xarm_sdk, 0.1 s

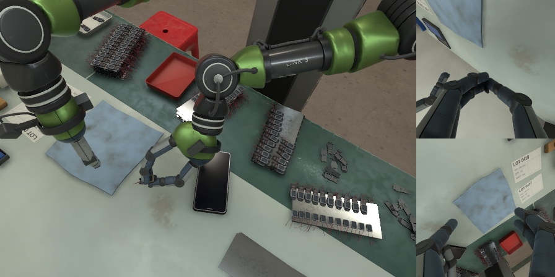R 504 -180 154, -20 -23 -95, -37 -89 28, 100, tips 0 -60 145, 12 58 147, -12 58 147. L 476 -39 96, 74 -36 -56, -1 84 -55, 0, tips 0 7 145, 12 -3 145, -12 -7 146. Camera 637 151 621, -49 -25 -84, -56 82 9
right.set_servo_cartesian([503.8, -180.2, 154.1, 163.4, 5.2, -24.1])
right.set_gripper_position(677)
right.move_thumb(0.0, -59.6, 145.5)
right.move_index(11.5, 57.9, 146.5)
right.move_middle(-11.5, 58.0, 146.6)
left.set_servo_cartesian([476.0, -38.7, 96.4, -135.9, 38.2, -148.2])
left.set_gripper_position(0)
left.move_thumb(0.0, 7.2, 144.9)
left.move_index(11.5, -3.0, 145.0)
left.move_middle(-11.5, -7.1, 146.0)

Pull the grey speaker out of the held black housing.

right.set_servo_cartesian([503.6, -172.5, 152.4, 163.4, 5.2, -24.1])
right.set_gripper_position(529)
right.move_thumb(0.0, -47.5, 145.5)
right.move_index(11.5, 45.9, 146.6)
right.move_middle(-11.5, 45.9, 146.6)
left.set_gripper_position(2)
left.move_thumb(0.0, 4.4, 143.9)
left.move_index(11.5, -2.6, 144.3)
left.move_middle(-11.5, -2.5, 144.1)
